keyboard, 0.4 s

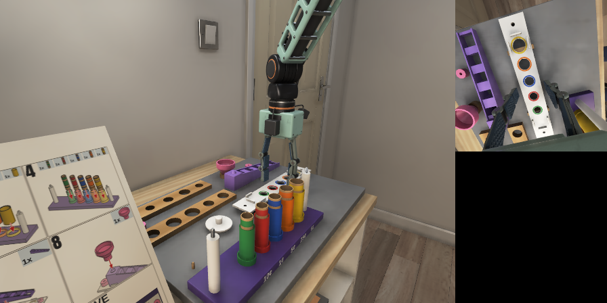R 132 287 633, 0 100 -1, 75 0 -66, 66. Base. Camera 345, 0 32 95, 100 1 0

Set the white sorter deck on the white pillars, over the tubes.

> d1 f6 w1 x19
